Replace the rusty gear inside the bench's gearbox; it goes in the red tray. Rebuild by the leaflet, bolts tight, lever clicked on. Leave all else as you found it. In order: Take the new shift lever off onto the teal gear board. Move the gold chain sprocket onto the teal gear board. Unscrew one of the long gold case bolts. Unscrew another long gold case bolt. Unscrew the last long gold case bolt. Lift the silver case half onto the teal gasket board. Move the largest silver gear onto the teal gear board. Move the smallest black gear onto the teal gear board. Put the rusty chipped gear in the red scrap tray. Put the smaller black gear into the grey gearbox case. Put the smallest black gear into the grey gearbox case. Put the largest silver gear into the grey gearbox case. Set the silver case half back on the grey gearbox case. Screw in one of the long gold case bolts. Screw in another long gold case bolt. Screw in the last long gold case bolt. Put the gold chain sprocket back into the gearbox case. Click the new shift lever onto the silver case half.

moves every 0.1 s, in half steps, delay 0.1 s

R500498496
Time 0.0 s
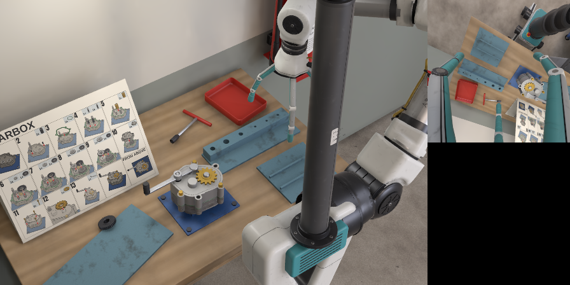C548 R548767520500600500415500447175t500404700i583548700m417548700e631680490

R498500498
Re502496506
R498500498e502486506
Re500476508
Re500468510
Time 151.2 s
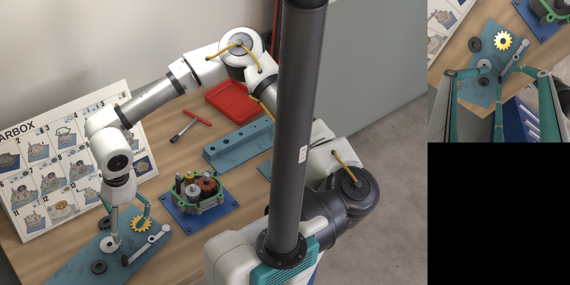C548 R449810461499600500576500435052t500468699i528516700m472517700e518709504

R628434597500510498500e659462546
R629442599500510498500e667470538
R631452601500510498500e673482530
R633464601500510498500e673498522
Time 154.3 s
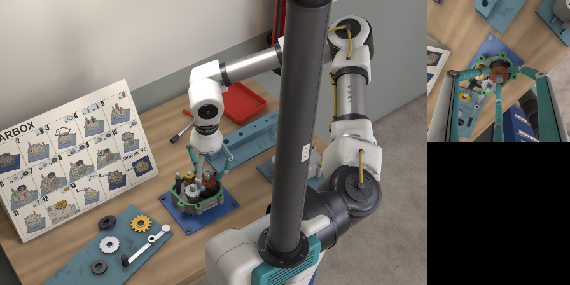C548 R497811500500600500567500426043t500472699i525515700m476513699e580710517

R504418512
R515434550
R526454591e550498489
R537480629e554512491
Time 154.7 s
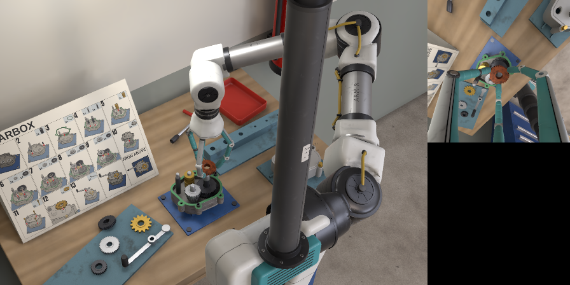C548 R498799502500600500568500426043t500472699i525515700m476513699e583706515

R544500651
R548518661
R550526665
R550532665
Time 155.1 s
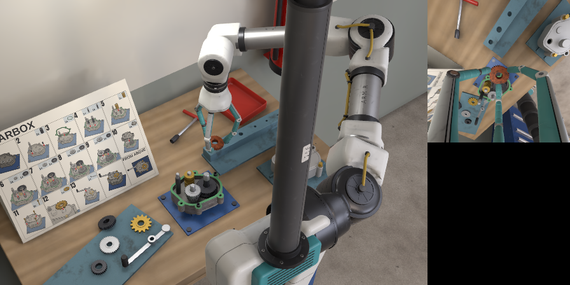C548 R504798524500600499567500426043t500472699i525515700m476513699e591709514

R550536665
R550538665e486534512
R550540665e476534513
R550540663
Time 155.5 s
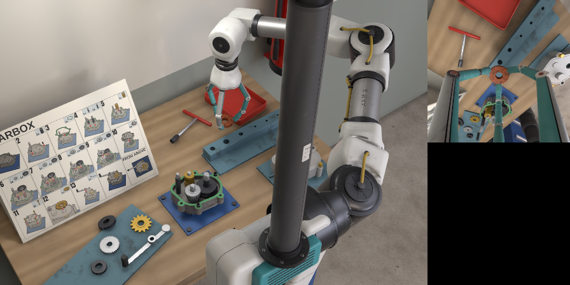C548 R511804550500600499567499426043t500472699i525515700m476513699e592715515

R548542661
R546546655
R542550643
R533552611
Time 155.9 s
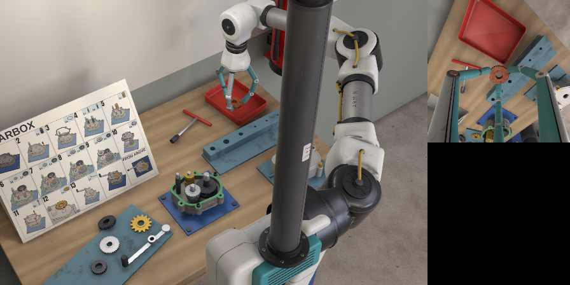C548 R519811576500600499567499426043t500472699i525515700m476513699e584721518

R522550575
R511536538
hold
hold
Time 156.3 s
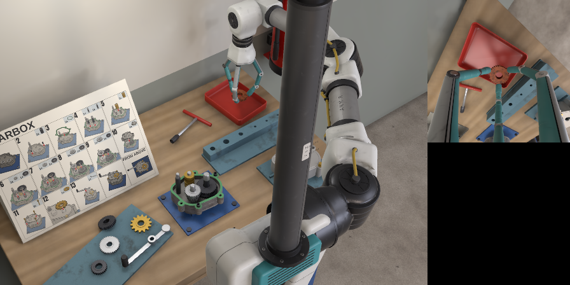C548 R523819591500600499568499426043t500472699i525515700m476513699e575729520

hold
hold
R498518496
R496538496
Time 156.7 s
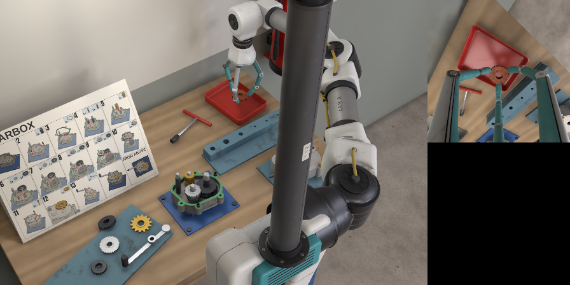C548 R524820592500600500567500426043t500472699i525515700m476513699e575730520

R496556496
R496558498
R498550496
R498538496t500504499i494496499m505498499
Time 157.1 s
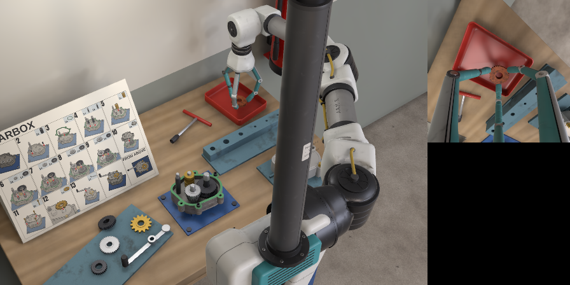C548 R523828592500600500567500426043t500472699i525515700m476513699e574734520

R498524496t500501500i498499500m502499500
Rt500499500i501500500m499500500
R500502496t500499500i501501500m499500500
Rt500498500i502501500m498501500
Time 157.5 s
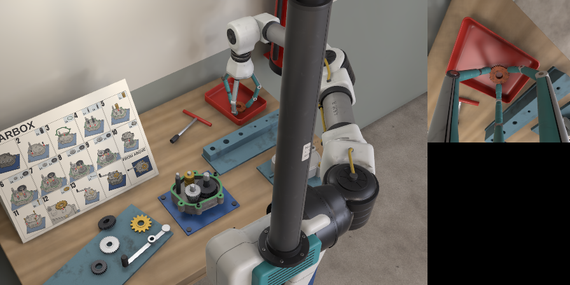C548 R523833592500600500567500426045t500472700i526515700m476514700e572737520

Rt500497500i502501500m498501500
Rt500497500i502501500m497502500
hold
Rt500499500
hold
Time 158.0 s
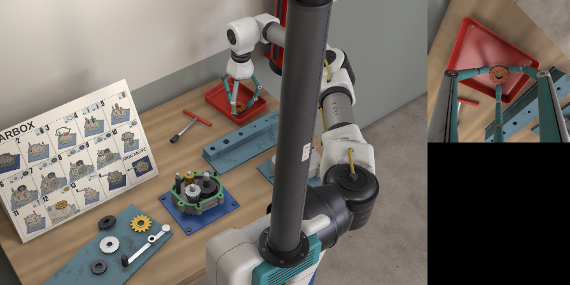C548 R523833592500600500567500426052t500468700i528517700m472516700e572737520

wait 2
R500474496
R500450496i501500500
R496416490500502500500
R491396478500504500500
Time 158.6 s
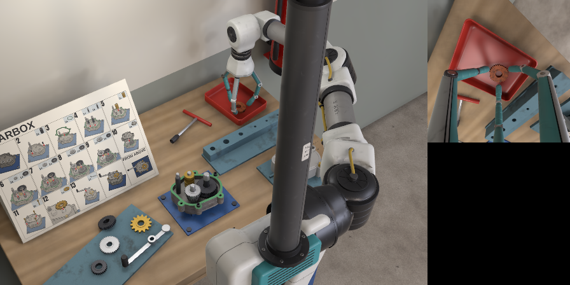C548 R523830592500600500567500426052t500468700i529517700m472516700e573736520

R473388447500508500500e530430493
R458394413500514500500
R443414380500520500500
R434434358498524500500
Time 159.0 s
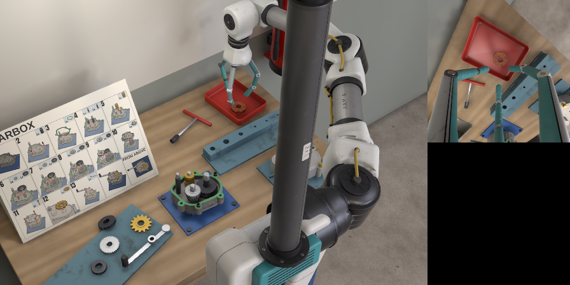C548 R519813584500600501564501423052t500468700i529517700m472516700e578725519

R428450346498528500500
R426458342498528500500
R424460340498528500500e502462492
R424460338498528500500e488460494
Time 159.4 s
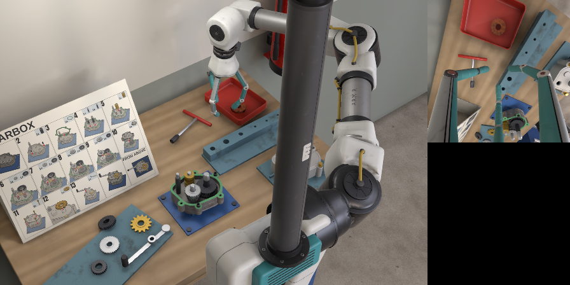C548 R508806561500600501552501415052t500468700i529517700m472516700e584717517

R422460340498528500500
R420462342498530498500
R412466344496530498500
R404472349494532496500e416468500
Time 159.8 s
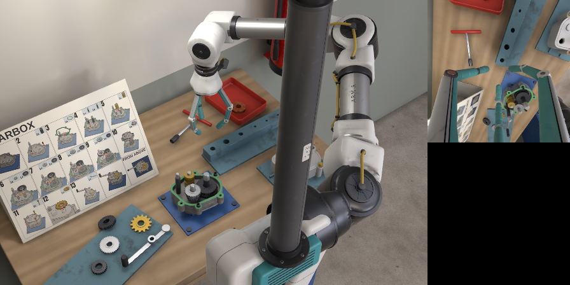C548 R496800537500600501538501408052t500468700i529517700m472516700e581710516

R394480355494532494500e392468497
R383486363492534490500
R375496371492534488500
R367504381490534486500
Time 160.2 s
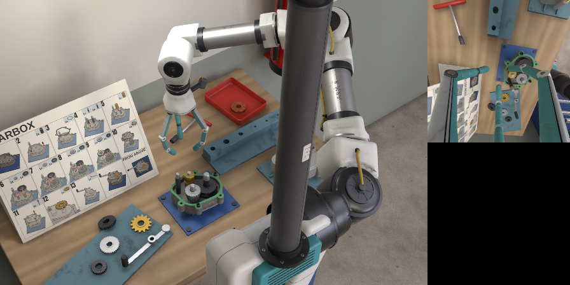C548 R479797515504600498521497402052t500468700i529517700m472516700e566704516

R363516390490532484500
R365526400490530484500
R370542415490528482500
R378552427490524482500
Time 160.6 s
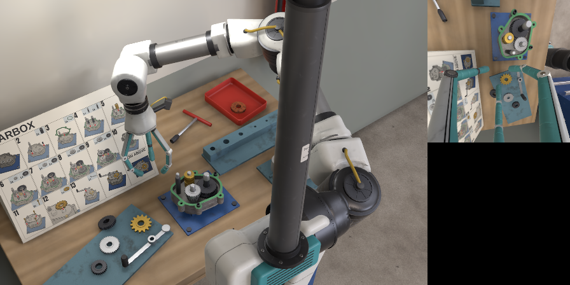C548 R459800498512599491504491400052t500468700i529517700m472516700e539705512

R383564441488520482500
R387574449488518482500
R391580457488516482500
R395580461490514482500
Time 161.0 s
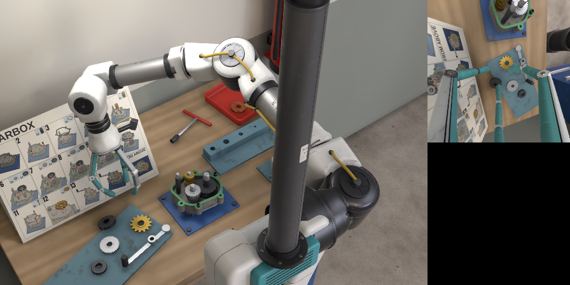C548 R441810489522596483491485402052t500468700i529517700m472516700e515716504

R411568466492512484500
R429552470496508488500
R456530481498506494500
hold
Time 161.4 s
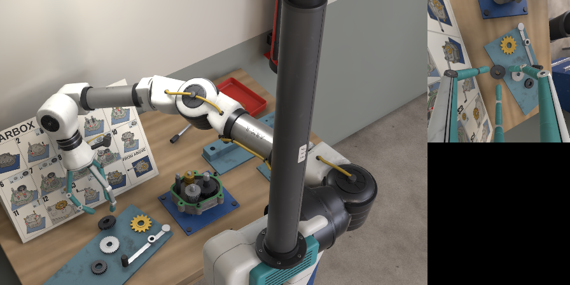C548 R428820483530593477483481403052t500468700i529517700m472516700e495733489

hold
R500500498
hold
hold
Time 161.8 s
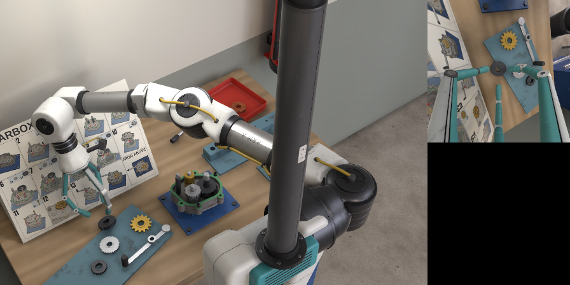C548 R426821483530593476482481403052t500468700i529517700m472516700e492736485

hold
hold
hold
R502498498
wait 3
R506516494
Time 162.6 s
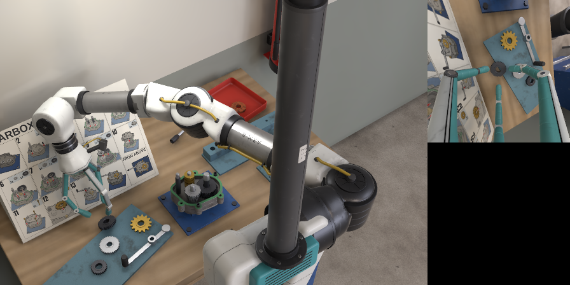C548 R426822483529593477482481403052t500468700i529517700m472516700e492736486

R512534488
R516550484
R516554484
R514546486
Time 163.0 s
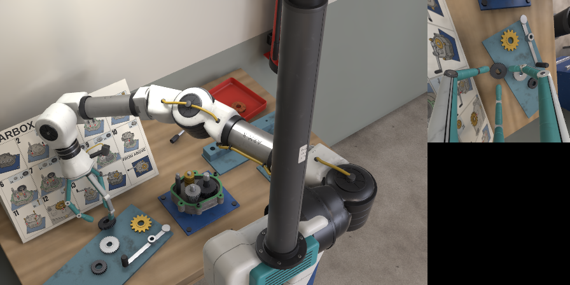C548 R428827481529593477482481403052t500468700i529517700m472516700e493737487

R512536488
R508522490
hold
hold
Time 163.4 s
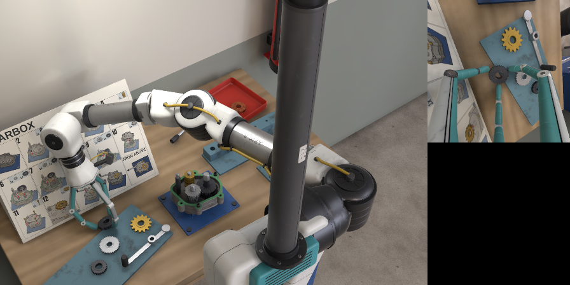C548 R430832480529593477482481403052t500468700i529517700m472516700e494740488

Rt500503500i497498500m503498500
Rt500505500i495497500m505497500
Rt500505500i495497500
Rt500501500i495497500m505497500
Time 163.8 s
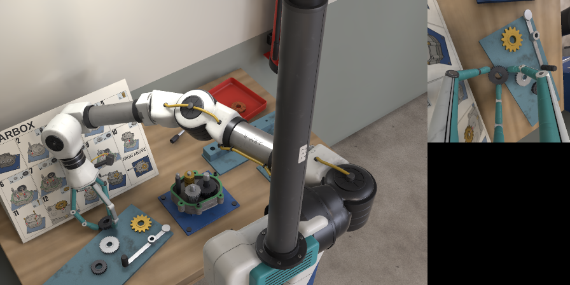C548 R430833480529593477482481403046t500471700i525515700m475515700e494740488

Ri499499500m500500499
Rt500505499i494497498m506496498
Rt500508498i492496497m508495497
hold
hold
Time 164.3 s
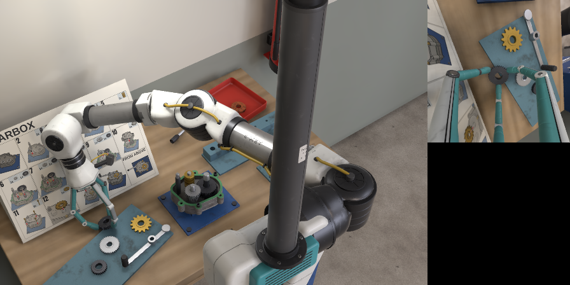C548 R430833480529593477482481403043t500472699i523514700m475514699e494740488

R500476498t500506499i494495498
R504454498500498500500
R522422505500492504500e529432531
R548402511500484510500e559404558
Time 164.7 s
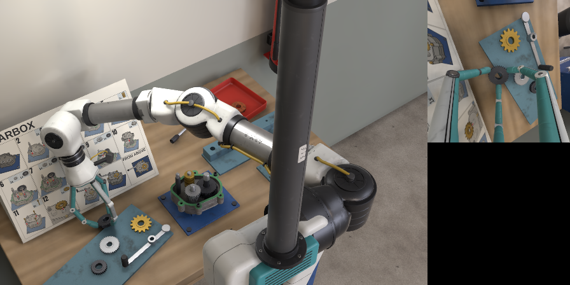C548 R430829480529593477483481403043t500472699i524514699m475514699e495739489

R582390520500472516500e602386583
R609388525499464522500
R627390529501456524500
R635394532501452524500
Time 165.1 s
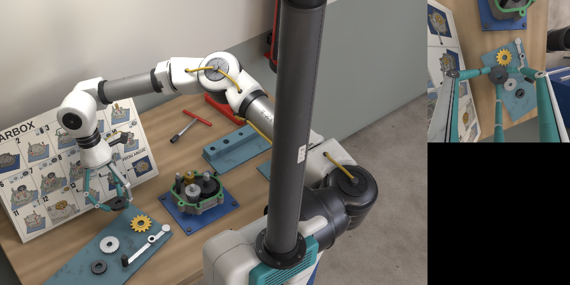C548 R442814484524595481498481402043t500472699i524513699m475514699e508722500

R643404532503450524500
R649418534505446524500
R657436536507444524500
R661454538507442524500
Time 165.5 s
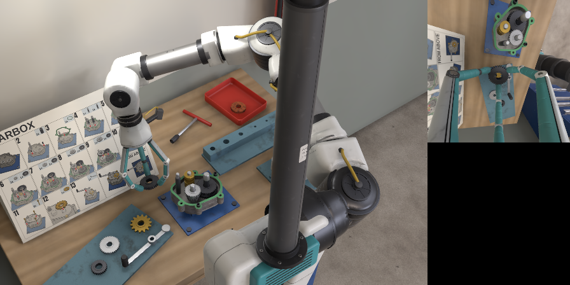C548 R463800490514598489528485405043t500472699i524513699m475514699e535708511

R661472538509440522500e702484519
R655490536509442520500
R629510529510452516500
R598526521508464510500
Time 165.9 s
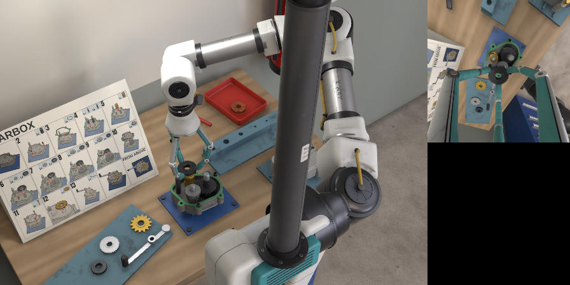C548 R488796497503600497557495418043t500472699i524513699m476514699e567704516

R558534511506478506500
R528532503
R510522498
hold
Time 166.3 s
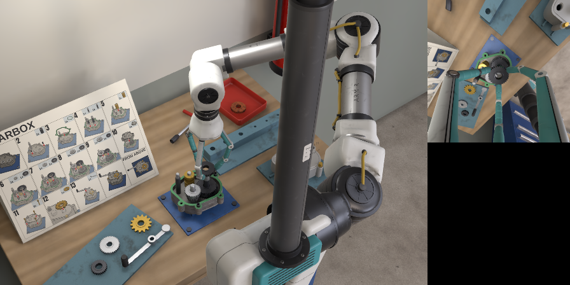C548 R497801500499600500567500426043t500472699i524513699m476514699e582707516

R500502498
R500498498500500498500
hold
hold
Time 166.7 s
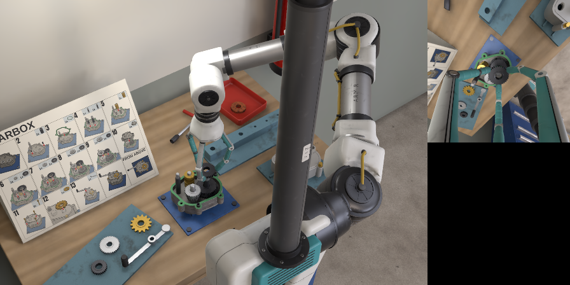C548 R498802500500600500567500426043t500472699i524513699m476514699e582708516

R498504496
R498512496
R498520496
R498524496
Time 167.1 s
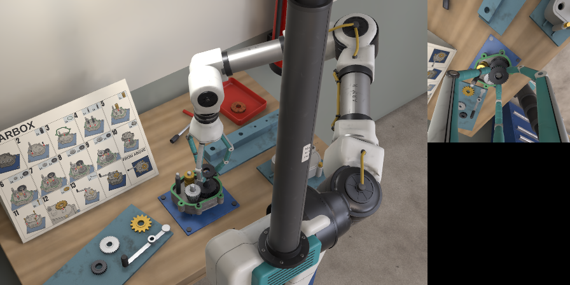C548 R497803500500600500567500426043t500472699i524513699m476514699e582709516

R498530496
R498538496
R498542498
R500544498e494516504
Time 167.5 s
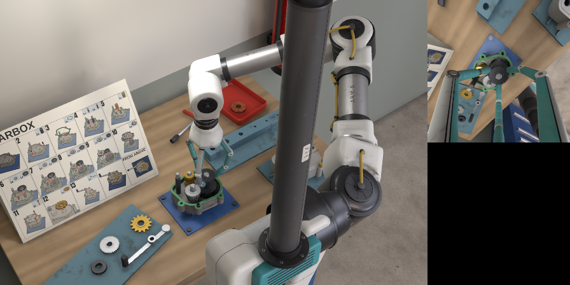C548 R497809500500600500567500426043t500472699i524513699m476514699e580711517

R500538498e498514504
R500530498
hold
R500508496
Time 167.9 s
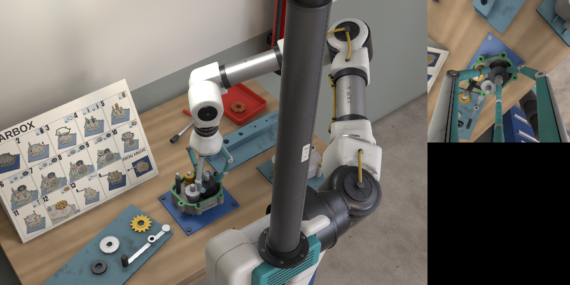C548 R497815500500600500567500426043t500472699i524513699m476514699e579713517

hold
Ri493497498
hold
Rm507494498
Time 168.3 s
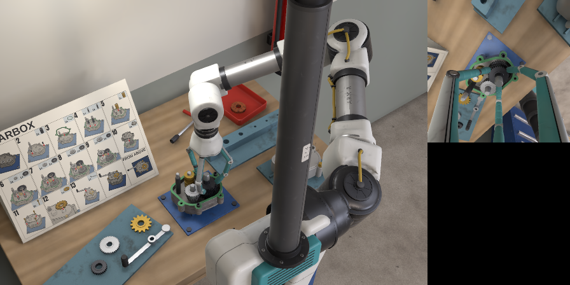C548 R497816500500600500567500426043t500472699i524514699m476514699e579714518

hold
hold
R498498496
R496498496
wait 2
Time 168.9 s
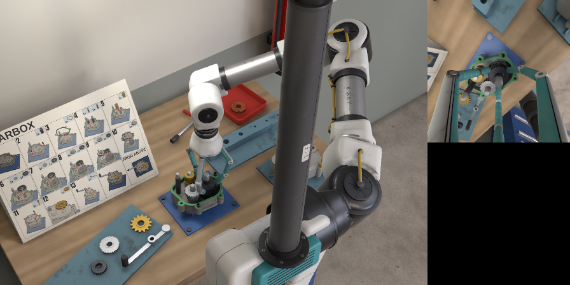C548 R497816500500600500567500426043t500472699i524514699m475514699e579714518

hold
Ri493495499m507495499
Rt500505499i495496499m505497499
Rt500502500i498499500m502499500
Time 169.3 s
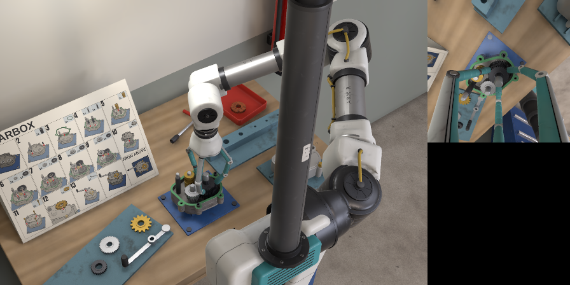C548 R497816500500600500567500426043t500472699i524514699m476514699e578714518

Rt500499500i500501500m499500500
Rt500499500i501501500m498500500
Rt500498500
Rt500497500i502501500m498501500
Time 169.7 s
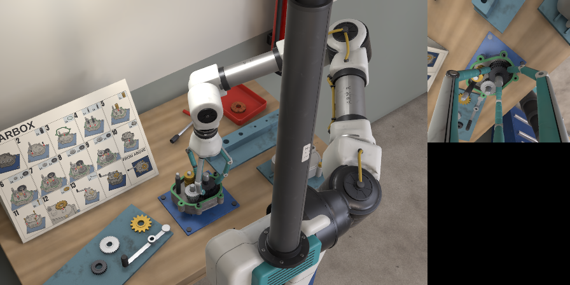C548 R497816500500600500567500426046t500471700i526515700m475515700e578714518

Rm497501500
hold
hold
hold
R500494498
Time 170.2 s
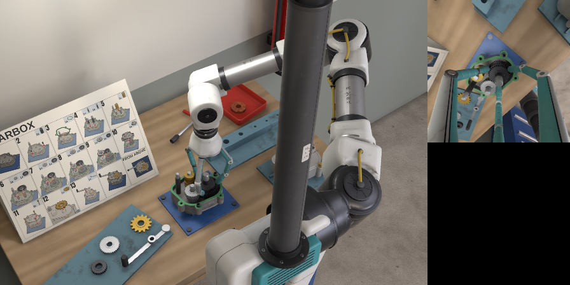C548 R497816500500600500567500426051t500468700i527516700m472516700e578714518

R500476498
R500454498
R498428496
R496414494t500503500i498499500m503499500
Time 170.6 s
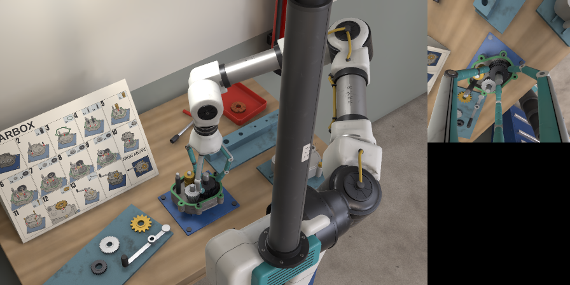C548 R497812500500600500567500426051t500468700i527516700m472516700e579713517

R484412486500498500500t500504499i495497499m505498499
R467422471500496500500t500508498i489494497m510495497e478460491
R433444444500494500500t500501500i498499500m502499500
R400466419500492500500i503502501m498501501
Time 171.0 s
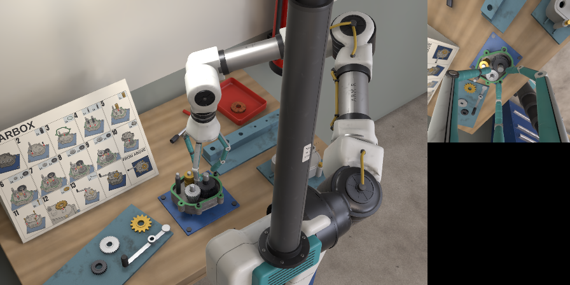C548 R494799497500600500568500427036t500474698i520512698m479512698e580707516

R377490401500492500500
R367508391500490500500e338486488
R365522388500490500500e332500480
R365532386500490500500e333508470
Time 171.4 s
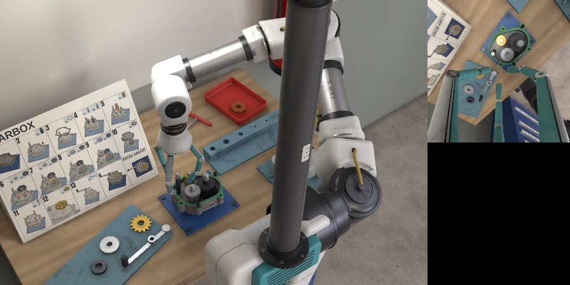C548 R476798483501600500571500430044t500472699i525515700m475514699e559703515

R367544389500490502500
R369552391500490502500
R369558393500490502500
R371562393500490502500
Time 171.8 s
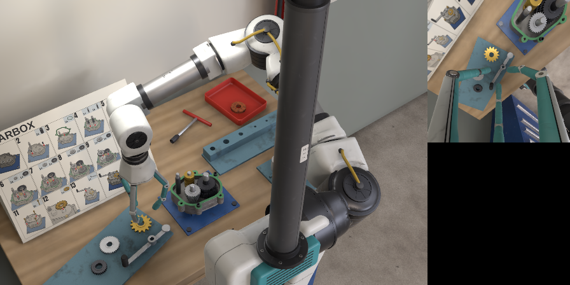C548 R455805467501600500575499434044t500472699i525515700m475514699e531705509

R375564395500490502500
R381562401500490502500
R402556417
R430546438500494502500
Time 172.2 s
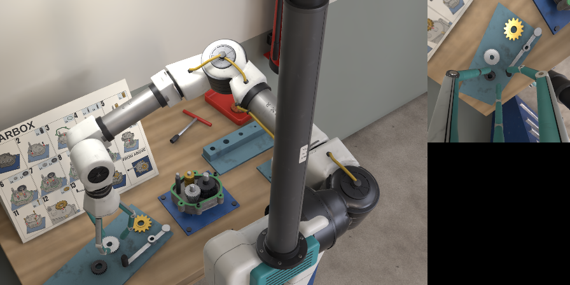C548 R436815451501600500578499438044t500472699i525515700m475514699e508713498

R459530463
hold
hold
hold
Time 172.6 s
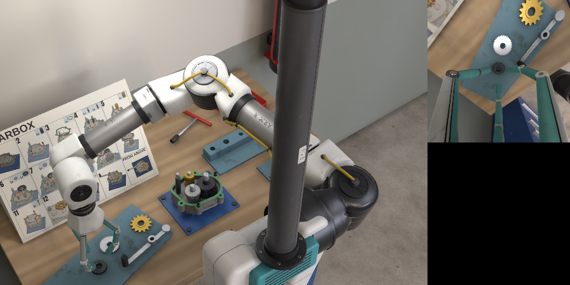C548 R429820445501600500580499440044t500472699i525515700m475514699e499719491

R500500498
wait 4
R502498500
hold
hold
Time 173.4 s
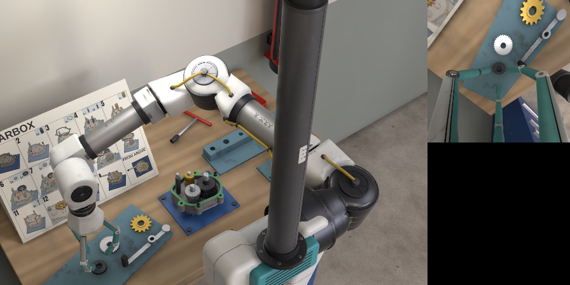C548 R429820445500600500580500440044t500472699i525515700m475514699e499719491

hold
hold
R500520496
R500540496
R500556496
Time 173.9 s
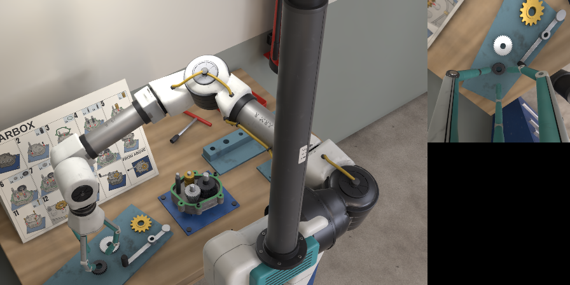C548 R429820445500600500580500440044t500472699i525515700m475514699e499719492

R500558498
R500550498e492524496
R500540498
R500524496
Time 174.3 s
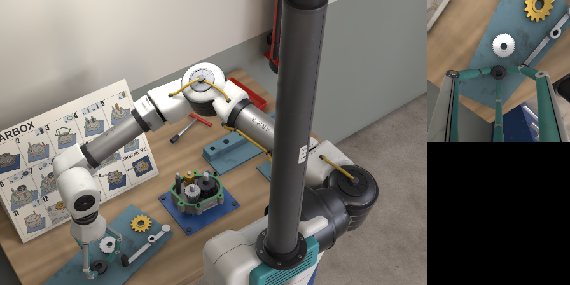C548 R429829445501600500580499440044t500472699i525515700m475514699e498724491

hold
hold
R500500498t500503500i497498500m502499500
Rt500505500i495497500m504498500
